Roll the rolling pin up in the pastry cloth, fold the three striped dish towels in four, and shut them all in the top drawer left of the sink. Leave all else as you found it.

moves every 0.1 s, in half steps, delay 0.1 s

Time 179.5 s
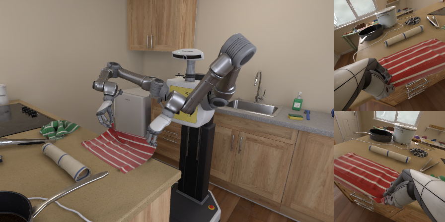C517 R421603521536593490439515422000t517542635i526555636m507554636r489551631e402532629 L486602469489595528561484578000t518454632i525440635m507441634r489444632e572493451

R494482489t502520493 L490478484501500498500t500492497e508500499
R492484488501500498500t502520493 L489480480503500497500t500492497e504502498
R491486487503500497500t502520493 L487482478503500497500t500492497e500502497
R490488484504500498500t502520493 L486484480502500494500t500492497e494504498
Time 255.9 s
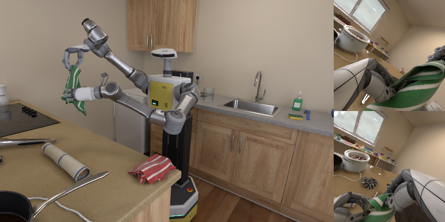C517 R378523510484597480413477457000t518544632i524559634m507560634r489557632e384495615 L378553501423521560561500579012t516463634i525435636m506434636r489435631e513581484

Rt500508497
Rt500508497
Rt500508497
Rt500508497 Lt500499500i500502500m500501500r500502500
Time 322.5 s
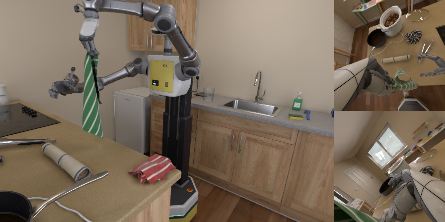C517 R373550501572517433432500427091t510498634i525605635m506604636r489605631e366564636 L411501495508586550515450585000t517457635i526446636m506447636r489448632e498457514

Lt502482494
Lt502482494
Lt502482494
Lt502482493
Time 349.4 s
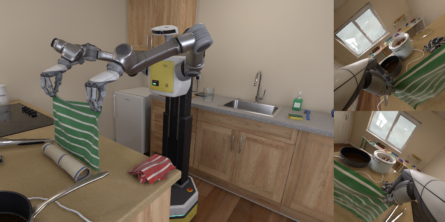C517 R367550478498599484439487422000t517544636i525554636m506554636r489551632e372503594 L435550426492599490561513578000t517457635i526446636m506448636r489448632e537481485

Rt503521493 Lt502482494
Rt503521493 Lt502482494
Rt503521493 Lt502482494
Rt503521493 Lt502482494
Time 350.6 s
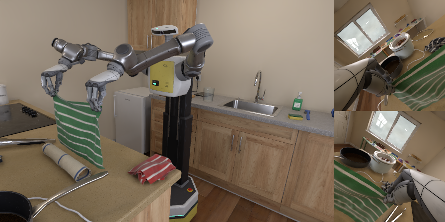C517 R368550478498599484439486422000t517544636i525554636m506554636r489551632e372502594 L435550426491599489560514579000t517457635i526446636m506448636r489448632e537481485

Rt503521493 Lt502482494
Rt503521493 Lt502482494
Rt503521493 Lt502482494
Rt503521493 Lt502482494
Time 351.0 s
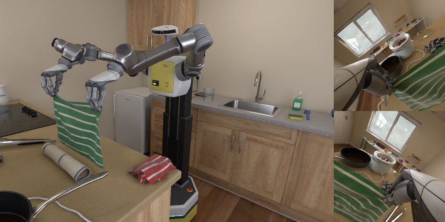C517 R368550478498599484439486422000t517544636i525554636m506554636r489551632e372502594 L435549426491599489560514579000t517457635i526446636m506448636r489448632e537481485

Rt503521493 Lt502482494
Rt503521493 Lt502482494
Rt503521493 Lt502482494
Rt503521493 Lt502482494
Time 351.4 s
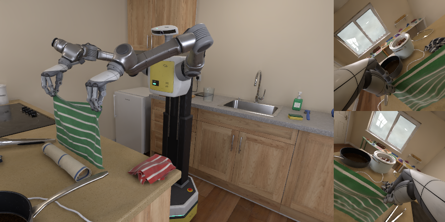C517 R368550478498599484439486422000t517544636i525554636m506554636r489551632e372502594 L435549426491599489560514579000t517457636i526446636m506447636r489448632e537481485

Rt503521493 Lt502482493
Rt503521493 Lt502482493
Rt503521493 Lt502482494
Rt503521493 Lt502482494
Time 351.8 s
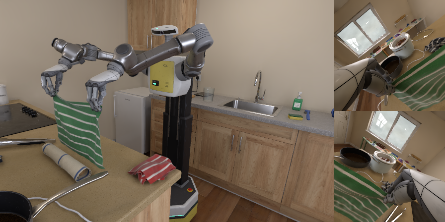C517 R368550478498599484439486422000t517544636i525554636m506554636r489551632e372502594 L435549426491599489560514579000t517457635i526446636m506448636r489448632e537481485

Rt503521493 Lt502482494
Rt503521493 Lt502482494
Rt503521493 Lt502482494
Rt503521493 Lt502482494
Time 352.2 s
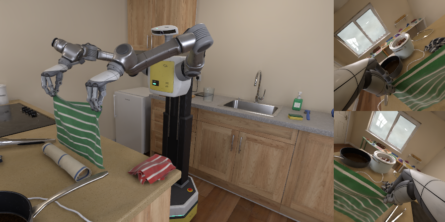C517 R368550478498599484439486422000t517544636i525554636m506554636r489551632e372502594 L435549426491599489560514579000t517457635i526446636m506447636r489448632e537481485

Rt503521493 Lt502482494
R505510510t503521493 L506510508t502482493
R510526516t503521493 L511526515t502482493
R516532522t503521493 L517532523t502482493
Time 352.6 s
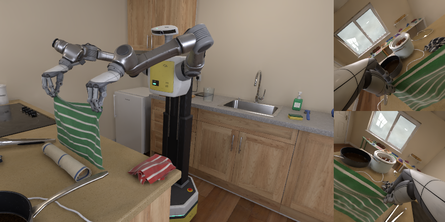C517 R368551479498599484439486422000t517544636i525554636m506554636r489551632e372503594 L436551427492599489560514579000t517457635i526446636m506447636r489448632e537481484

R520526528t503521493 L520524528t502482494
R525518535t503521493 L524518534500502500500t502482494e517502499
R528512538t503521493 L527514539t502482494
R528514538t503521493 L527514542t502482494
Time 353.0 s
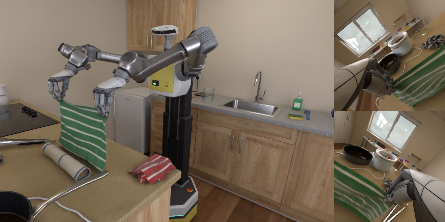C517 R373557485498599484439486422000t517544636i525554636m506554636r489551632e369504598 L440557432491599489561514578000t517457635i526446636m506448636r489448632e542483483

R527518536t503521493 L528518538t502482494
R527526536501500498500t503521493 L525526535501500498500t502482494
R525534535t503521493 L525534535t502482494
R525538535503500497500t503521493 L525538535504500498500t502482494
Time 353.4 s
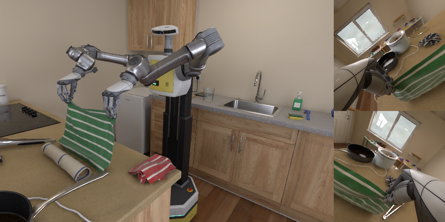C517 R379562492498599484439486422000t517544636i525554636m506554636r489551632e367504603 L446562440492599489561514578000t517457636i526446636m506447636r489448632e549485483

R525540535t503521493 L525540535t502482494
R525542535504500498500t503521493 L524540534t502482493e507518495
R524540534504500498500t503521493 L525542532503500497500t502482493
R522540532503500497500t503521493 L524542531504500495500t502482493
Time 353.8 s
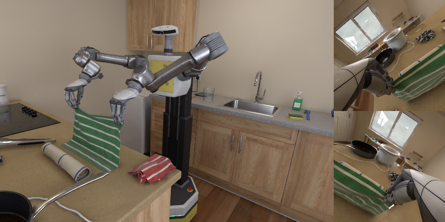C517 R384571499499599486439488422000t517544636i525554636m506554636r489551632e365507606 L451571447492599490561512578000t517457635i526446636m506447636r489448632e553489482

R522542532504500495500t503521493 L522544532505500497500t502482494
R524542531505500497500t503521493 L522542532505500497500t502482494
R524542531505500497500t503521493 L524540531505500497500t502482494
R524540531505500497500t503521493 L524538531505500497500t502482494
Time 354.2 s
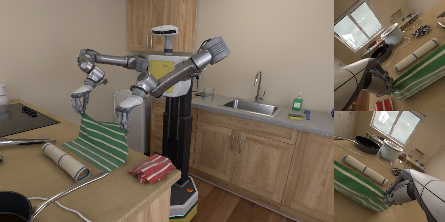C517 R389580505502599488438492422000t517544636i525554636m506554636r489551632e364511607 L456580453495600494561508579000t517457635i526446636m506448636r489448632e556493481

R522538532505500497500t503521493 L524538534505500497500t502482494
R525538535507500495500t503521493 L525538535505500494500t502482494e498512496
R527538539508500494500t503521493 L528538538508500494500t502482494e497510497
R528538540509500492500t503521493 L527538539509500492500t502482494e500508497
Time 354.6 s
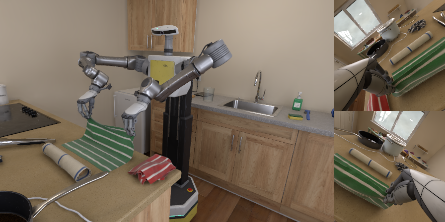C517 R394589512505600493438497421000t517544636i525554636m506554636r489551632e363514608 L462589460498600498561503579000t517457635i526446636m506447636r489448632e558497480

R528538540509500492500t503521493 L528538540509500492500t502482494e500510497
R525532535509500492500t503521493 L527532536509500492500t502482493
R522526530509500492500t503521493 L522526530509500492500t502482493
R516516519509500492500t503521493 L513516519509500492500t502482493
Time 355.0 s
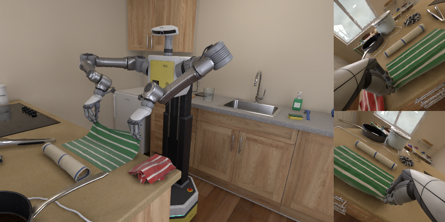C517 R400597520510599499438506422000t517544636i525554636m506554636r489551632e363518609 L468597468504600505561494579000t517457635i526446636m506447636r489448632e559498480

R505502507508498494500t503521493 L503502508509500492500t502482494
R494486495509498492500t503521493 L495486496509500492500t502482494
R488474487509500492500t503521493 L488476487509500492500t502482494
R483474480509500492500t503521493 L483474480509502492500t502482494
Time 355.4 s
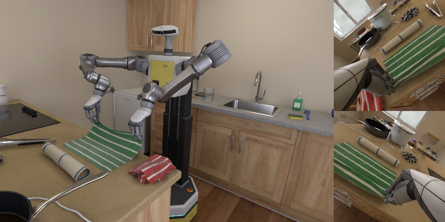C517 R401597521516599506439515422000t517544636i525554636m506554636r489551632e363519609 L468597468509599512560485578000t517457635i526446636m506447636r489448632e557496480

R480482477509500492500t503521493 L481480476508502494500t502482494
R477490472509500492500t502521493 L478486470508500494500t502482494
R475494468508500494500t502521493 L473492466509498492500t502482494e443482501
R481496476507500495500t502521493 L478494476507500495500t502482493e452488501
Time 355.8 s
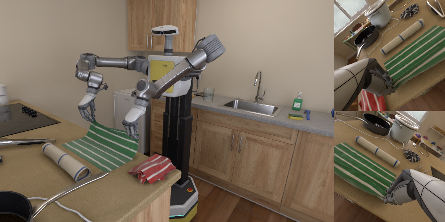C517 R397593515522597513440524423000t517544636i525555636m506554637r489551632e364518606 L464593463514597519560476577000t517457635i526446636m506447636r489448632e550491481

R491496492t502521493 L491496492t502482493
Rt502521493 Lt502482493
Rt502521493 Lt502482494
Rt502521493 Lt502482494
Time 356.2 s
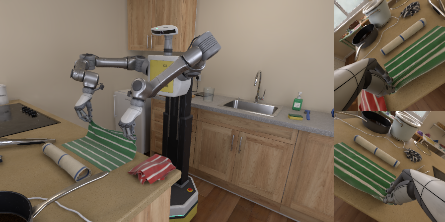C517 R395593513523596515441527424000t517544636i525555636m506554637r489551632e365518604 L462593460516596521559474576000t517457635i526446636m506447636r489448632e545489481

Rt502521493 Lt502482494
R498502499t502521493 Lt502482494
Rt502521493 L497498500t502482494
Rt502521493 L500498500t502482494
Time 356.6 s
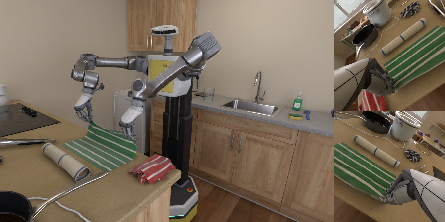C517 R394593512523596515441526424000t517544636i525555636m506554637r489551632e365518604 L462593460516597521559474576000t517457635i526446636m506447636r489448632e545489481

R500498503t502521493 Lt502482494
Rt502521493 Lt502482493
Rt502521493 Lt502482493
Rt502521493 Lt502482493
Rt502521493 L500498503t502482494
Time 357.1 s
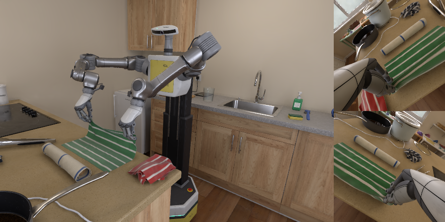C517 R394593512523596515441526424000t517544636i525555636m506554637r489551632e365518604 L462593460516597521559474576000t517457635i526446636m506447636r489448632e545489481

Rt502521493 Lt502482494
Rt502521493 Lt502482494
R500496503t502521493e501502496 Lt502482494e493506502
Rt502521493e503506497 L500496503t502482494e495508503
Rt502521493e501514498 Lt502482494e497512503
Rt502521493e501516498 Lt502482494e499512504
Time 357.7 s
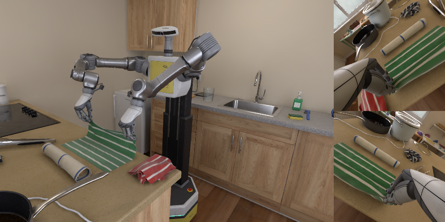C517 R394593512523596515441526424000t517544636i525555636m506554637r489551632e365518604 L462593460516597521559474576000t517457635i526446636m506447636r489448632e545490482

Rt502521493e501518498 Lt502482493e498516506
Rt502521493e501520498 Lt502482493e499518507
Rt502521493e501522498 Lt502482493e501520508
Rt502521493e501524498 Lt502482494e501520508
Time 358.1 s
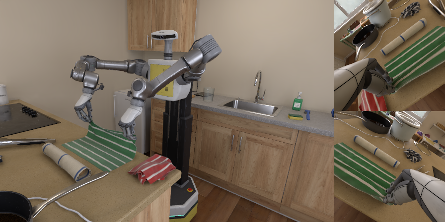C517 R394593512523596515441526424000t517544636i525555636m506554637r489551632e365521604 L462593460516597521559474576000t517457635i526446636m506447636r489448632e547493483

Rt502521493e501524498 Lt502482494e501520508
R503496503t502521493e503524497 Lt502482494e499522507
Rt502521493e503524497 Lt502482494e499524507
Rt502521493e504524498 Lt502482494e499524507
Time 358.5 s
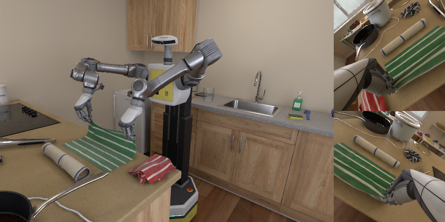C517 R394593513523596515441526424000t517544636i525555636m506554637r489551632e365526605 L462593460516597521559474576000t517457635i526446636m506447636r489448632e549497485

Rt502521493e504524498 Lt502482494e499524507
Rt502521493e504524498 Lt502482494e499524507
Rt502521493e504524498 Lt502482493e499524507
Rt502521493e504524498 Lt502482493e499526507
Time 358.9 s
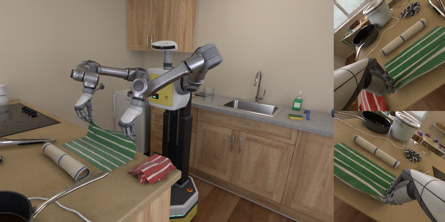C517 R394593512523596515441526424000t517544636i525555636m506554637r489551632e365530606 L462593460516597521560474576000t517457635i526446636m506447636r489448632e551501487

R500500503t502521493e504524495 Lt502482493e498524506
Rt502521493e504520495 L500498503t502482494e496520505
Rt502521493e504514495 L502500501t502482494e493514502
Rt502521493 L502500501t502482494e494512500
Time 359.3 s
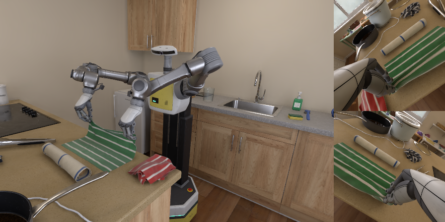C517 R394593513523596515441526424000t517544636i525555636m506554637r489551632e366534606 L462593460516597521559474576000t517457635i526446636m506447636r489448632e552505489

R502500501t502521493 Lt502482494
Rt502521493 Lt502482494
Rt502521493 Lt502482494
Rt502521493 Lt502482494
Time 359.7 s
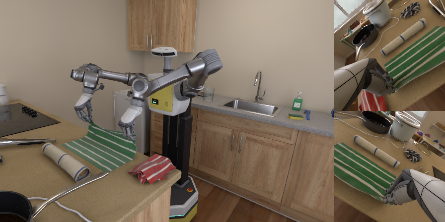C517 R394593512523596515441526424000t517544636i525555636m506554637r489551632e366535606 L462593460516597521559474576000t517457635i526446636m506447636r489448632e552506489

Rt502521493 Lt502482493
Rt502521493 Lt502482493
R495498496t502521493 L495500496501500498500t502482493
R483500480506500500500t502521493 L483500480504500495500t502482494
R472502468510500498500t502521493 L472502468505500494500t502482494
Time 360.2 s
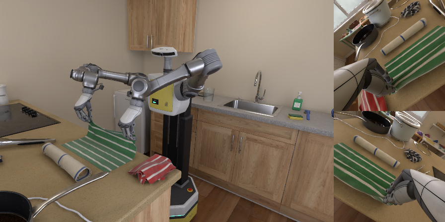C517 R394593512523596516441527424000t517544636i525555636m506554637r489551632e366535606 L461593459517596522559473576000t517457635i526446636m506447636r489448632e551507489

R469506463510498498500t502521493 L466506463505500494500t502482494
R470508464507498498500t502521493 L469510465507500495500t502482494
R475508468507500498500t502521493 L472508468507500495500t502482494
R475510471507500498500t502521493 L476510469505500494500t502482494
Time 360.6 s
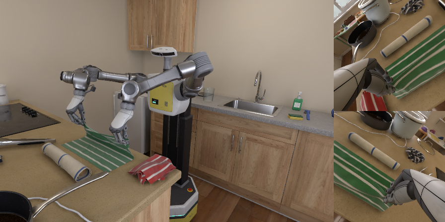C517 R387595503525594523442534426000t517544636i525555636m506554637r489551632e370538598 L454595451521594527558466574000t517457635i526446636m506447636r489448632e541510487

R475516471505500497500t502521493 L476516469504500495500t502482494
R475522471504500495500t502521493 L475522471504500495500t502482493e444532494
R477526472504500495500t502521493 L477526472505500497500t502482493e444536494
R480528475505500497500t502521493 L480526475505500497500t502482493
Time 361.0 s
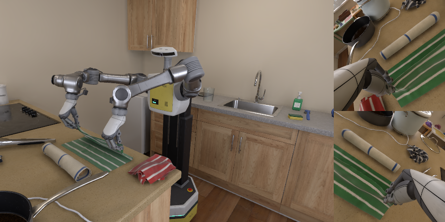C517 R382599497528592528444539427000t517544636i525555636m506554637r489551632e374541590 L449599444524592531556461573000t517457635i526446636m506447636r489448632e531516485

R483526477504500498500t502521493 L483524477503500497500t502482494
R486524480504500498500t502521493 L486524480503500497500t502482494
R486526483t502521493 L486524483503500497500t502482494
R486528485501502498500t502521493 L487526484t502482494
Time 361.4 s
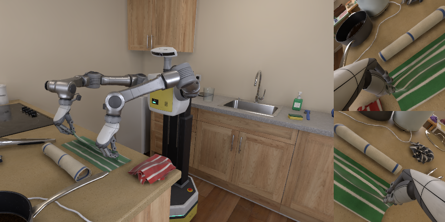C517 R378604491531590532445544429000t517544636i525555636m506554637r489551632e379546582 L445605439527590534555456571000t517457635i526446636m506447636r489448632e522523484

R488528487501502498500t502521493 L486528485501500498500t502482494
R489526488501500498500t502521493 L488528487503500497500t502482494
R491526489503500500500t502521493 L491528489503500497500t502482494
R494524492503500500500t502521493 L494524492501500498500t502482493
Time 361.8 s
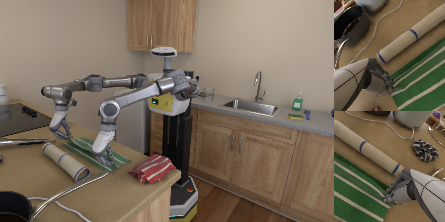C517 R375611488532589533445546430000t517544636i525555636m506554637r489551632e384551577 L442611435529589536555454570000t517457635i526446636m506447636r489448632e515531484

Rt502521493 Lt502482493
R500502503t502521493 Lt502482493
Rt502521493 Lt502482494
Rt502521493 Lt502482494
